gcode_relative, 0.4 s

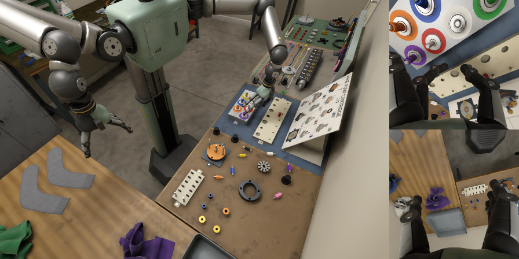R 325 -456 1267, 0 0 -100, 0 100 0, 126, tips 0 -75 145, 23 74 147, 0 74 147, -23 74 147. L 510 297 967, -3 -4 -100, 46 88 -5, 23, tips 0 22 145, 23 -100 132, 0 -19 147, -23 -102 129. Base. Camera 822 -515 1789, -46 42 -78, 73 68 -6

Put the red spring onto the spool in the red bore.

T2 G91 G1 X48.1 Y30.0 Z-11.3 A0.1 B0.0 C-15.1 S23.3
